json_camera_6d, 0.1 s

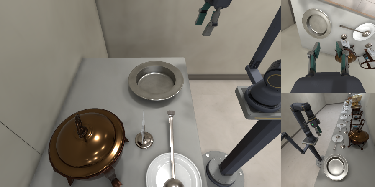R 215 -230 604, -15 57 81, 24 81 -53, 50. Camera 773, -5 -65 -76
{"arm": {"position": [0.215, -0.230, 0.604], "rotation": [0.960, -0.113, 0.258, 0.238, 0.815, -0.528], "gripper": 0.050}}

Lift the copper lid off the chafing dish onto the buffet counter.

{"arm": {"position": [0.178, -0.204, 0.591], "rotation": [0.905, -0.206, 0.374, 0.373, 0.807, -0.457], "gripper": 0.046}}
